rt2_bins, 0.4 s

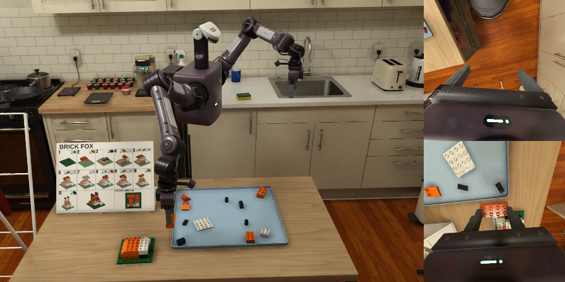R 167 -722 120, 0 0 -100, 32 -95 0, 56. L 498 117 355, 0 0 -100, 0 100 0, 110. Base. Camera 674 -1755 993, -28 85 -44, 95 30 -2

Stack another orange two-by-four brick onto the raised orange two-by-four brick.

0 77 75 131 129 128 131 147 128 128 128 128 128 128 0 128 128 128
